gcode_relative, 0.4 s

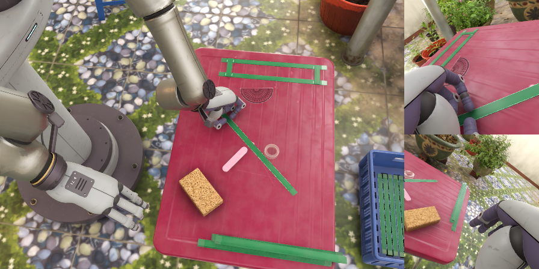R 486 -210 712, 0 0 -100, 100 0 0, 106, tips 16 -12 136, 28 115 137, 5 116 138, -18 116 134. L 609 147 492, 17 -10 -98, -44 -90 1, 0, tips 18 -38 113, 24 -63 114, 5 -32 86, -11 -27 76. Camera 764 -313 1406, -21 39 -90, 93 36 -6

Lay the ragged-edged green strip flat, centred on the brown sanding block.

T1 G91 G1 X0.0 Y-0.1 Z0.0
T2 G91 G1 X1.2 Y0.0 Z11.7 A-1.9 B-3.2 C-0.3 S0.3
T2 M100 (middle) 0.0 0.6 -4.3
T2 M100 (ring) 0.0 0.0 -2.5
